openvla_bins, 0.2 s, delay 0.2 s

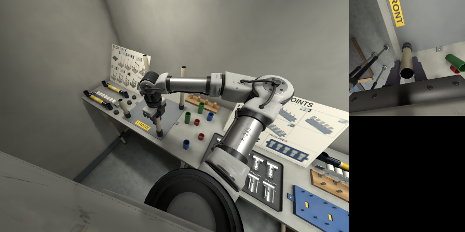R -88 22 597, -1 64 77, 53 -65 54, 27. Base. Camera 621, 0 -64 -77

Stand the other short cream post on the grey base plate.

128 130 131 128 128 128 37 128 128 128
